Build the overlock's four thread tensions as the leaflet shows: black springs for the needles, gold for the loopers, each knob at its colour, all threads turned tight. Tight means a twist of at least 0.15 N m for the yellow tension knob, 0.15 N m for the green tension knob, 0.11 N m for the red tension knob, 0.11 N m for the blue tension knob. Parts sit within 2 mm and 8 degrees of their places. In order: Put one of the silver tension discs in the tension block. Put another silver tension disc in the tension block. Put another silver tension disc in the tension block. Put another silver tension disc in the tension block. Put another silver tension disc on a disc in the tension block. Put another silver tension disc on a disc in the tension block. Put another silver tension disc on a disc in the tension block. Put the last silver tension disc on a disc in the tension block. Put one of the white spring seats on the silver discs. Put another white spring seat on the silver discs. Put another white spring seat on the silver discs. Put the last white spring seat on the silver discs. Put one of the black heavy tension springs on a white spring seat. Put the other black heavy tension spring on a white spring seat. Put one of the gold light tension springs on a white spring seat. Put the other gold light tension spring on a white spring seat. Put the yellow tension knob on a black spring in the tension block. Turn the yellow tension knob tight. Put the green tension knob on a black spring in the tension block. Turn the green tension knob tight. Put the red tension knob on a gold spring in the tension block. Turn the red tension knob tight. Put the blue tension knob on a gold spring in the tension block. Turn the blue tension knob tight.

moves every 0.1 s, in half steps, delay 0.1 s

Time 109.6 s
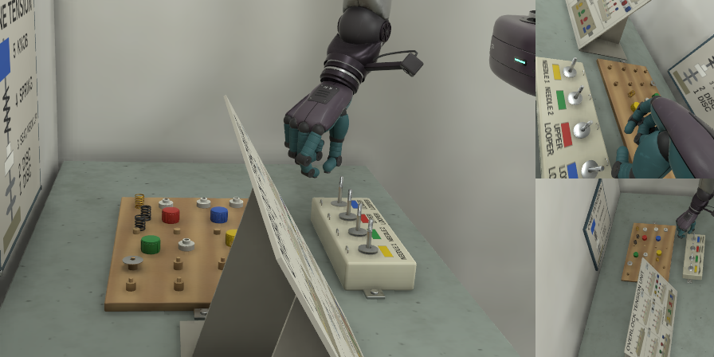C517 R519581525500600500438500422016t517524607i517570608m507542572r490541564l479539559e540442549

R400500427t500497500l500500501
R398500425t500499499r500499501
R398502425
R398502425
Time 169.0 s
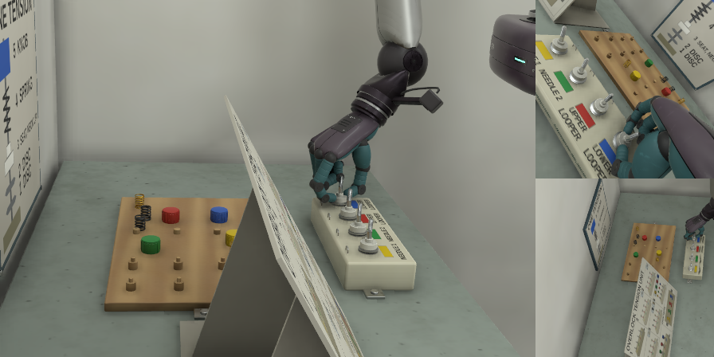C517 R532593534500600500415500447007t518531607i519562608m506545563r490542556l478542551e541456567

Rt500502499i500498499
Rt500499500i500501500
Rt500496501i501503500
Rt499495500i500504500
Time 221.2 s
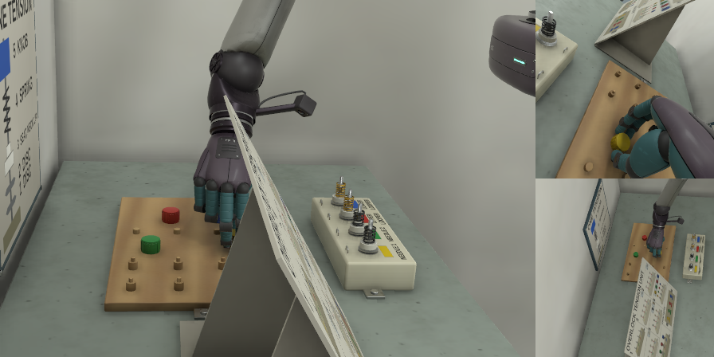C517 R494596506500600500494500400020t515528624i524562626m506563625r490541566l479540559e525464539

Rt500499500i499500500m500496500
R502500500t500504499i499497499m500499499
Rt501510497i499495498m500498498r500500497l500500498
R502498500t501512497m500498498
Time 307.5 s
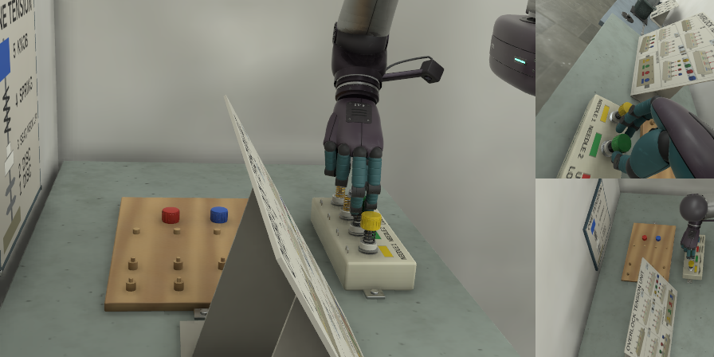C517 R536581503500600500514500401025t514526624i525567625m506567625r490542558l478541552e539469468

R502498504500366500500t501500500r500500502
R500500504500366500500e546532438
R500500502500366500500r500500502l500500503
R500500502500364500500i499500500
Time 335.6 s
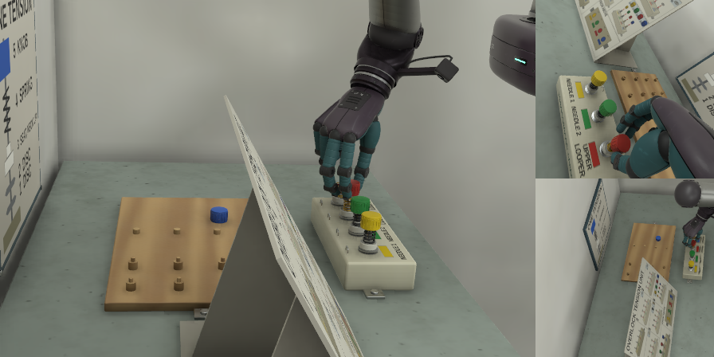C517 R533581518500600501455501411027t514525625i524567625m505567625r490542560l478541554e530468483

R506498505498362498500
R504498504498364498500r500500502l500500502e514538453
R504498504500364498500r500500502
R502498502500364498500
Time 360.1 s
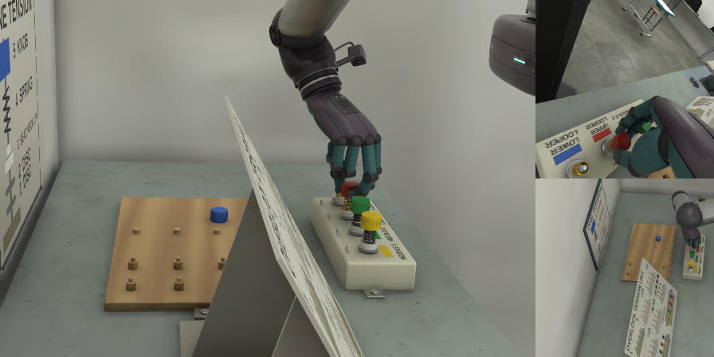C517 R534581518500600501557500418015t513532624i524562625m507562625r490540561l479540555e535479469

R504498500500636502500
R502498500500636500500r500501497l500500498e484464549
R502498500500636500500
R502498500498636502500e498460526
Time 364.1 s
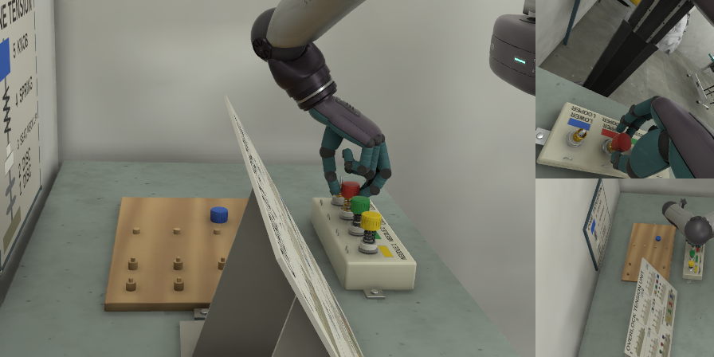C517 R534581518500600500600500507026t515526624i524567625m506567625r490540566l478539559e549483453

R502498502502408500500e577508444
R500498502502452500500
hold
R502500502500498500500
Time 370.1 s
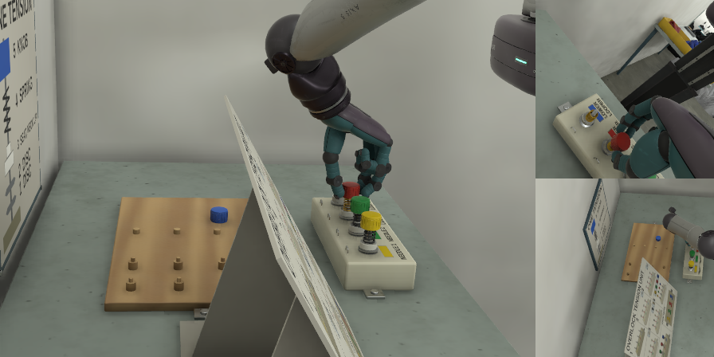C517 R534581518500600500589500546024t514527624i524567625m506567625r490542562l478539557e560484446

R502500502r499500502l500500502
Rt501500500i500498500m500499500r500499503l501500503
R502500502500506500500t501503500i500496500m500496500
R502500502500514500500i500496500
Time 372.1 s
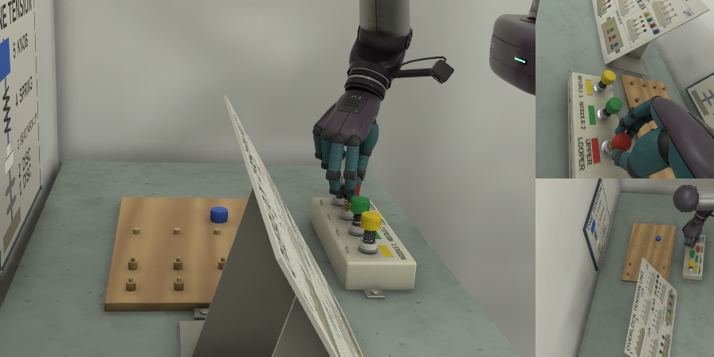C517 R534582518500600500434500425016t515530624i524562625m506561625r490542557l478541551e529469483

R502498500500624500500r500502499
R502496500502624502500e541450467
R504496500502608502500
R504496500502584500500
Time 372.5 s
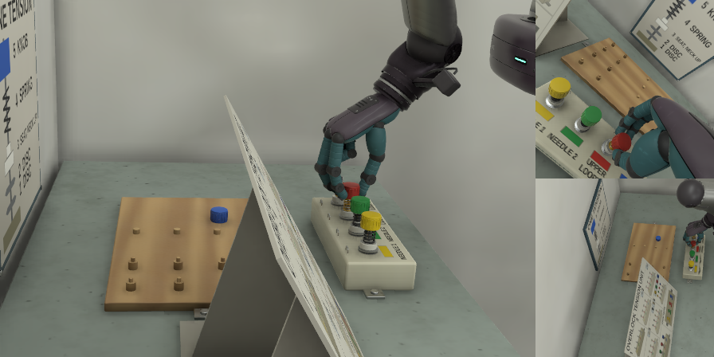C517 R534582518500600500400500491016t514530624i524561625m506561624r490543556l478542551e535461480

R504498500500564500500
R502498500500554500500t505520493i498490497
R502498500500552500500t505518494i498491497m500492497e537472467
R502496502502552500500t505515496i499492498m500494498
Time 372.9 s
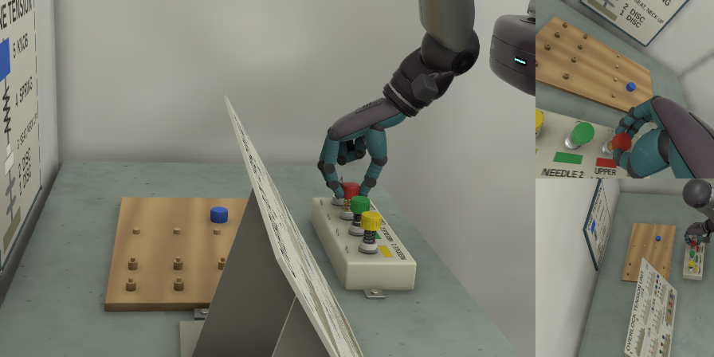C517 R534582518500600500404500528016t514531624i523562625m506561625r490543556l478542551e540455475

R502496502502552500500t505517495i499491497m500492497
R502498502500552500500t505519493i498490496m499491496
R502498502500540500500t505521492i498489496m499490495
Rm499490496
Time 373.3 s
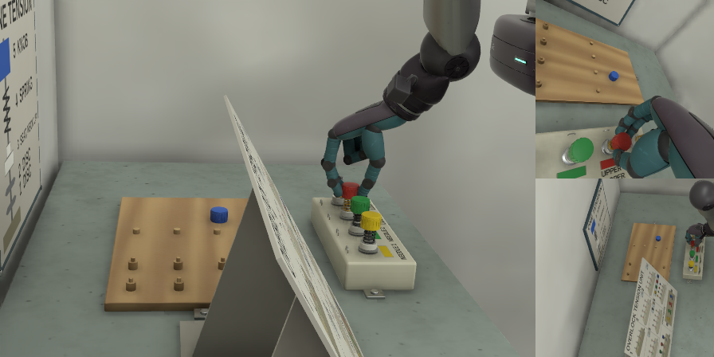C517 R534582518500600500417500556016t513531624i524561625m506562625r490543556l478542551e547451470

Rt506521493
hold
hold
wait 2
Rt508521493
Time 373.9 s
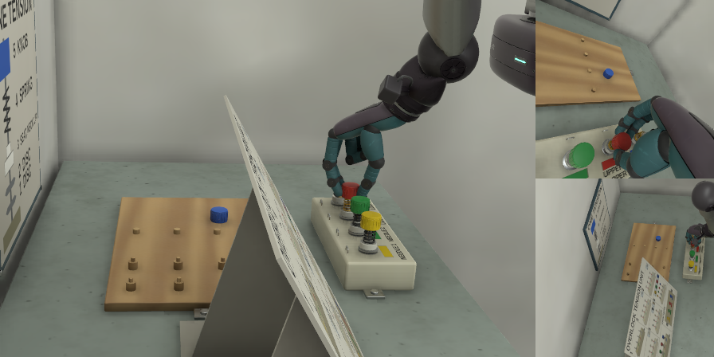C517 R534582518500600500418500558016t513531624i524561625m506562625r490543556l478542551e548451469

R502496502
hold
hold
R502496502500494500500t505514496i498493498m500494497
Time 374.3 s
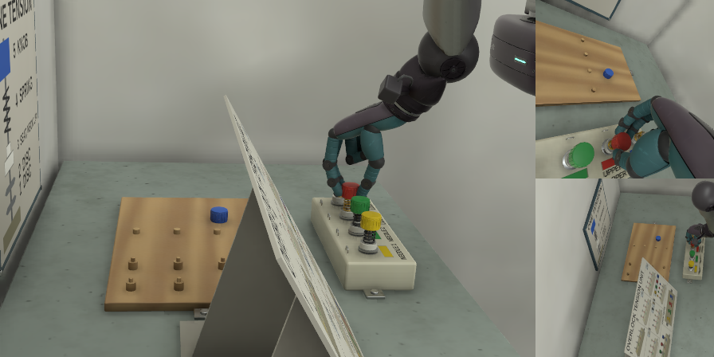C517 R534582518500600501418500558016t514530624i524562625m506561625r490543556l478542551e548451469

R502496502500480500500t501503499i500498499m500498499
R500496504500446500500t500499500i500501500m500501500
R500496504500412500500t500497500i500503500m500504500e442536549
R502496502498390500500t500498500i500503500
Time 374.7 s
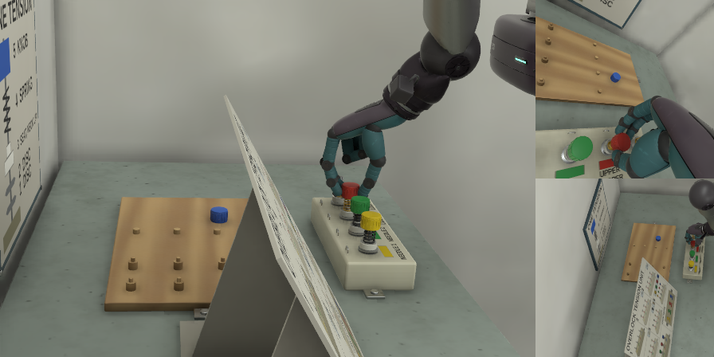C517 R533581519500600502406499533021t515527624i524563625m506563625r490543556l478542551e542454474

R504500500498382498500e435558555
R506500499496380500500
R506500501498378500500e455556536
R506498503498378500500t499500499
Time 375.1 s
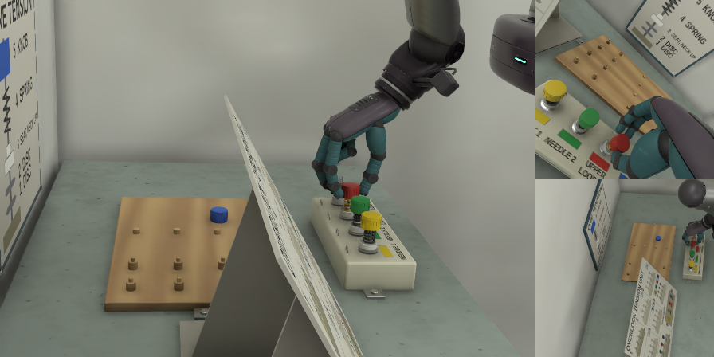C517 R534581518500600501408500461024t515526624i525566625m506566625r490543556l478542551e532463482

R504498502498378498500t500501500i500501500m500501500r500498502l500499502e479548508
R504498502498380498500i499501500r500499504l500499503
R504500504498378498500t501500501r500497504l501497504e493544483
R504500504500378500500r500499505
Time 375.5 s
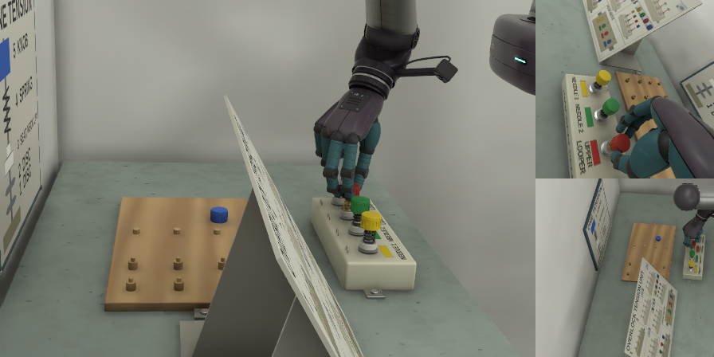C517 R534581518500600501459500409024t515527624i524566625m506567625r490541559l478540554e529471482

R502500504500378500500r500499505l501499503e509540463
R502498502500380500500r500501503
R502500502500380498500r500500502l500500502
R500500502500380498500r500500502l500500502e529530444
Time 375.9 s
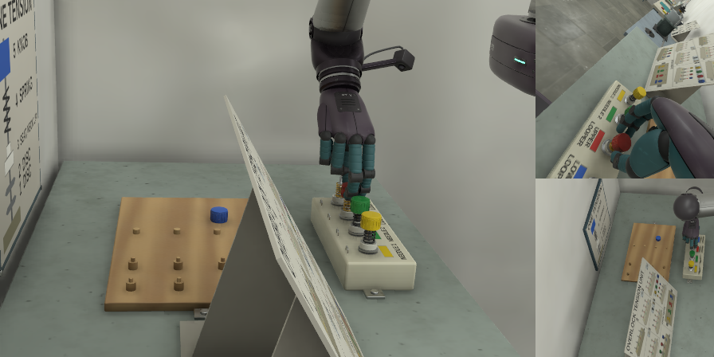C517 R534581519499600501523501403025t515526625i524566625m506567625r490541564l479539557e531476477

R500500502500388498500
R500498500500422498500
Rl500500501
R502498502500490500500
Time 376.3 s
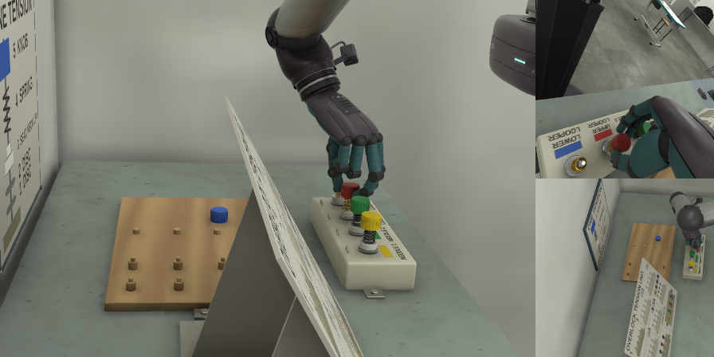C517 R534581518500600501576500435025t515526625i524566625m506567625r490541566l479539559e537480467

hold
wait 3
R502500500
R502502500
hold
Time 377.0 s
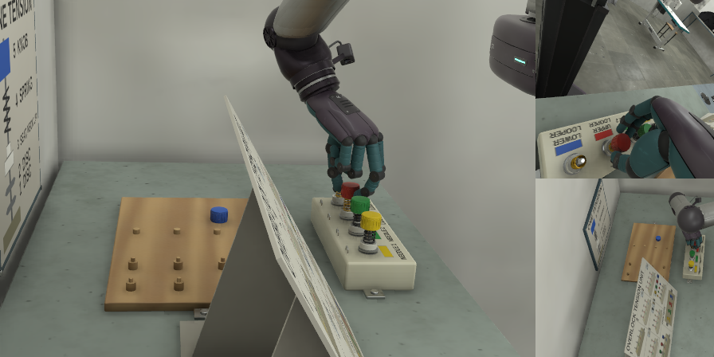C517 R534581518500600501576500435025t515526625i524566625m506567625r490541566l478539559e537480467

hold
hold
R502498502500508500500t500506500i500496500m500495500
R502498502500518500500e493502509
R502498502500536500500t500501500i500495500m500495500
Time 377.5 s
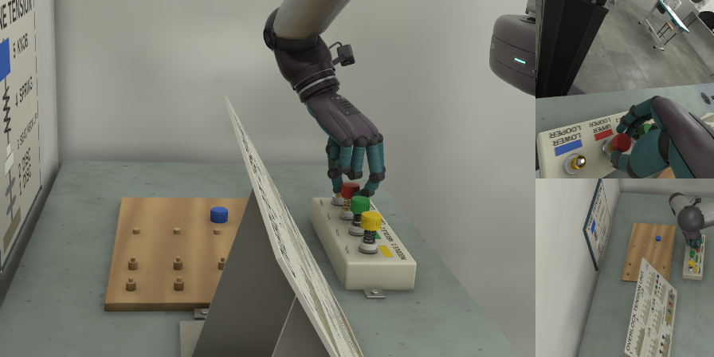C517 R534581518500600501574500433021t515528625i524564625m506564625r490541566l478539559e536480467

R502500502500550500500t500503499i500499500m500499500
R502500502500560500500t501511497i499497499m500496498r500500499l500501499
R502500504498562502500t502520494i499494498m500492496r500500497l501501498e479490534
R502498502498564502500t504524492i498490497m499489495l501501497
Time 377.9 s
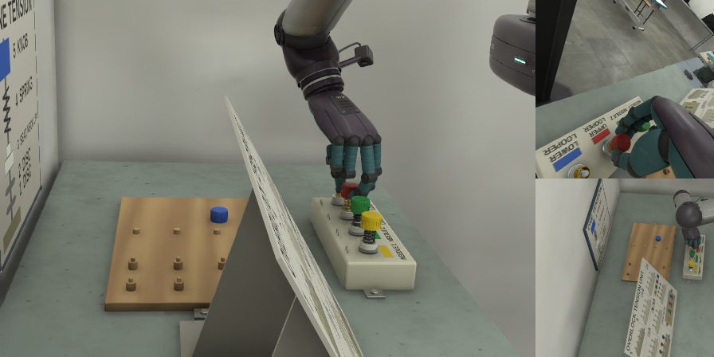C517 R534581518500600501551500414017t514530624i524562625m506563625r490541565l478539559e533478473

R502498500500564502500r500500497
R502498500500564500500t507522492i498490496m499489495r500500497l500500498
R502498500500564500500r500500497l500500498e490484523
R502498502500564500500t509523492r500500497l500500498
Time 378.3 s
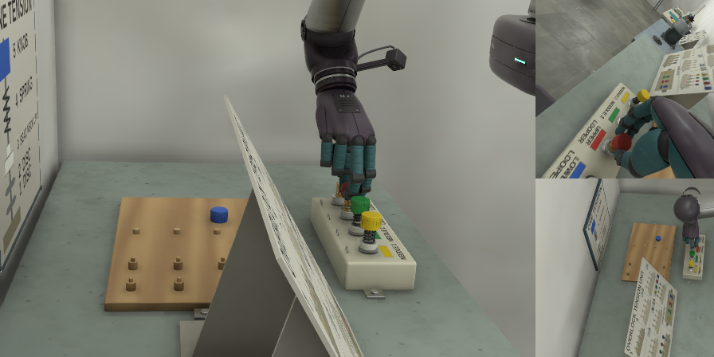C517 R534581519500600500513500401015t511532624i524562625m505562625r490541561l479540556e530476478

R502498502500562502500
R502498502500550502500t511523492i498490497r500501497l500501498
R502498502500536500500
R502498502500526500500
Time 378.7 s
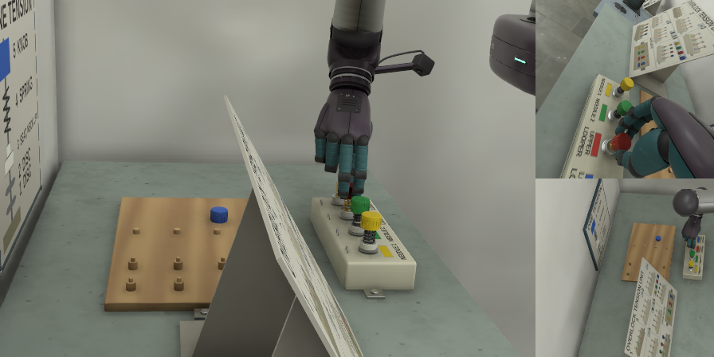C517 R534581519500600500479500402014t510532624i524561625m506562625r490541558l479541553e529473481

R502498500500522500500t512522492r499501499l500501498e502498502
R502498500500522502500
R502498500500522500500t513522492r500501499
R502498500500522500500
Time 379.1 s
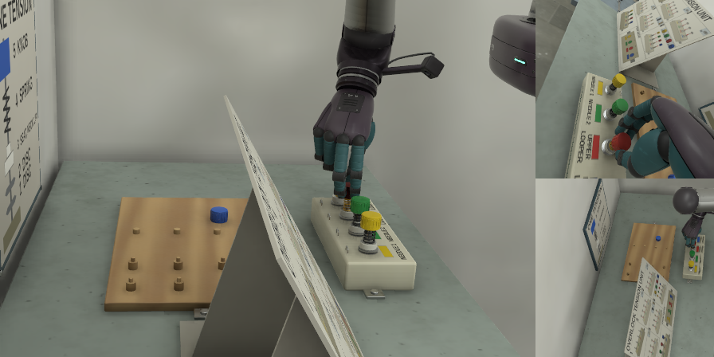C517 R534581518500600500466500406014t510532624i524561625m506562625r490542557l478542551e529472481

R502498502500522500500t514523492r500501499
R504498502500522500500
R504498500500522500500t515523492i497489496
R504498500500522500500
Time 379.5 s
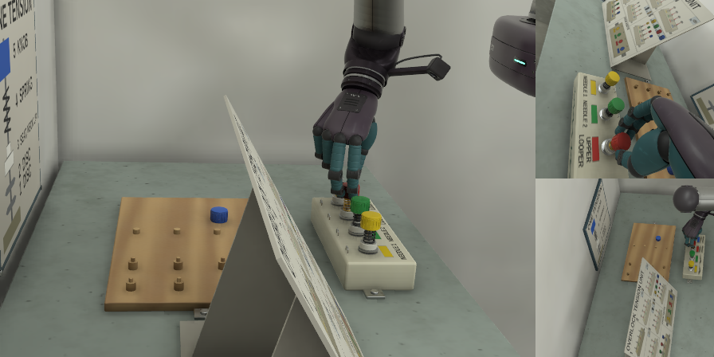C517 R534581519500600500455500411014t510532624i524561625m506562625r490543556l478542551e529471482

R502498502500496500500t516523492
hold
hold
hold
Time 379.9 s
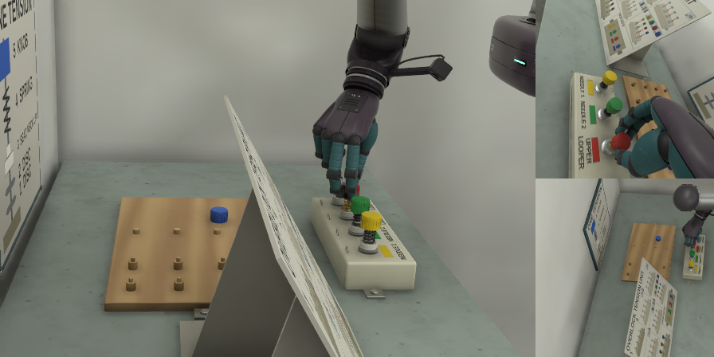C517 R534581519500600500454500411014t511532624i524562625m506562625r490543556l478542551e529470483

hold
Rt510515495i498492497m500493497
Rt503504499i500498499m500498499
Rt500498500i500501500m500501500
Rt501497500i500504500m500503500
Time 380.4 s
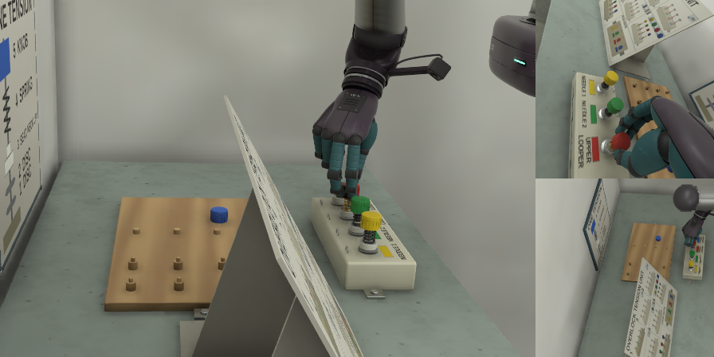C517 R534581519500600500455500411015t511532624i524562625m506562625r490543556l478542551e529470483

Rt502493500i500507500m500506500r500500501l500500501
R502500502t503491500i500508500m500509500r500498504l500499504
Rt503494500i500504500m500505500r500499503l500499503
Rt502498500r500498506l501498505
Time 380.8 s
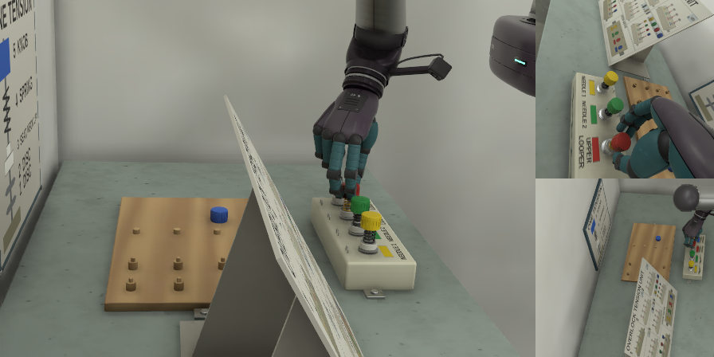C517 R534581519500600500454500411032t513523624i524570625m506570625r490542558l478541553e529470483

R502496502l500500503
R502490502r500500504l500500503
R502480500r500500502l500500502
R502468500t501500500r500500502
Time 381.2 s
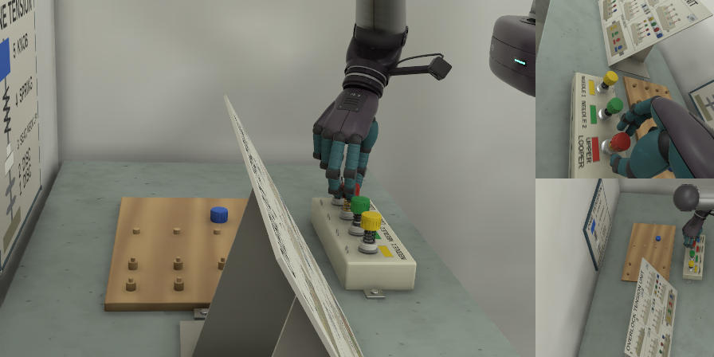C517 R534580519500600500454501411033t514522624i524570625m506571625r490541564l478540557e530469483

R494462503500492500500r500500502e515474489
R471464510500472500500l501500501e513482491
R445474513500446500500r500500501e505500494
R418486521500420500500e492520503
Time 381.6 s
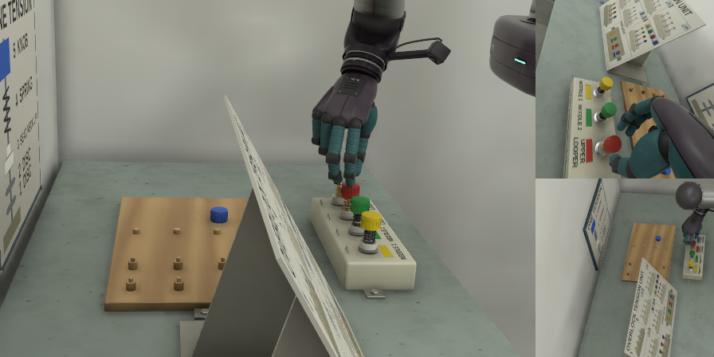C517 R531574519500600500463500407033t515522624i524570625m506571625r490541566l479540559e532465481

R401498526500402500500l500499501e481540510
R393508529500392500500e475554514
R391514527500388500500e472564520
R393522527500388500500e472572522
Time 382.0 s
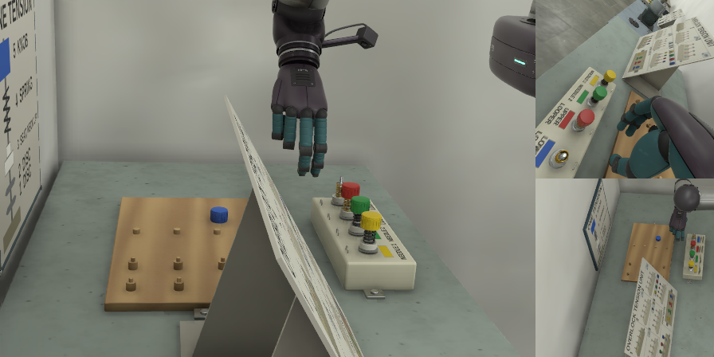C517 R516574522500600500514500401033t515522624i524570625m506571625r490540566l479539560e529471482

R395530525498388500500e474578526
R400542523500390500500e476588526
R410552520500394502500
R435556514500408502500
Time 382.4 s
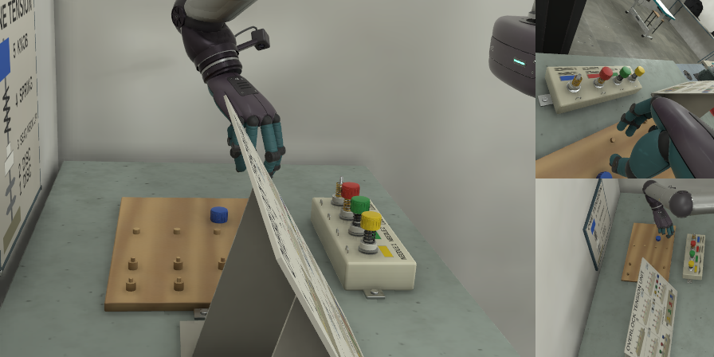C517 R494580527501600500580500440033t515522624i524570625m506571625r490540566l479539560e524489488

R461550509498428502500
R484534505500458502500
R496518502
hold
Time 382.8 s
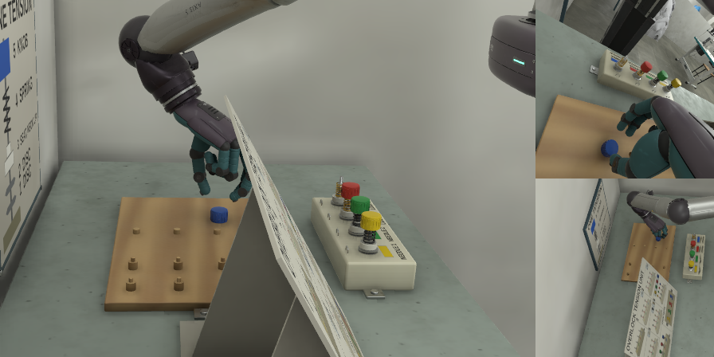C517 R487589528500600500597500476033t515522624i524570625m506571625r490540566l479539560e523497488

hold
hold
R502512500
R502526500
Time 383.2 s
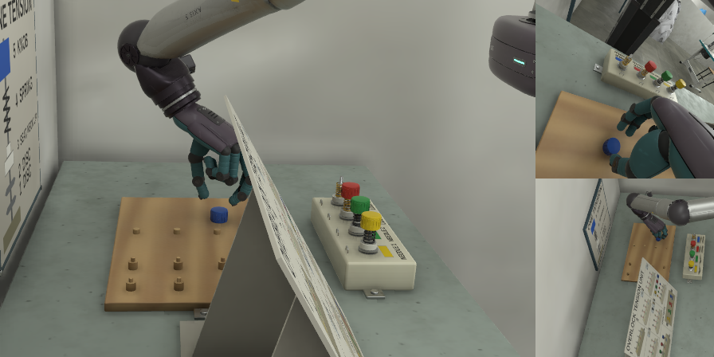C517 R487590528500600500597500476033t515522624i524570625m506571625r490540566l479539560e523497488

R502536500
R502532502
R502524502
R502516502
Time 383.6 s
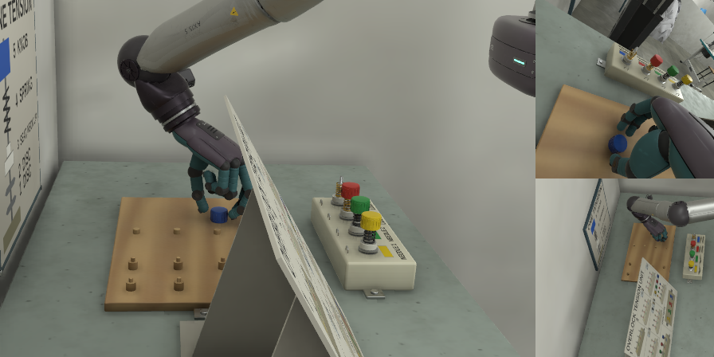C517 R487595528500600500597500476033t515522624i524570625m506571625r490540566l479539560e523501489

hold
hold
hold
Rt500504500i499496500m501496500
hold
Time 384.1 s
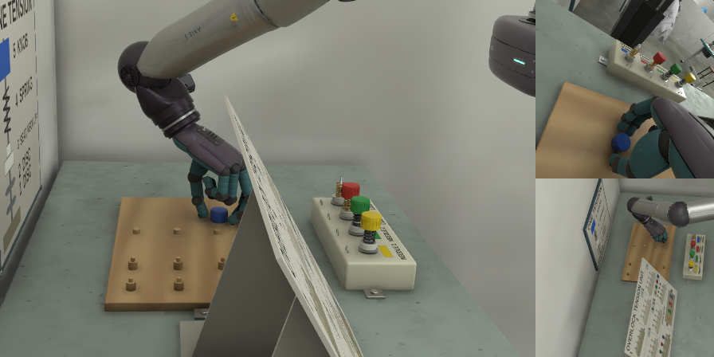C517 R487597528500600500597500476031t515523624i524569625m506570625r490540566l479539560e523501490

Rt500504500i500496500m500496500
Rt500503500i500496500m500496500
Rt500503500m500496500
Rt500504500i500496500m500496500
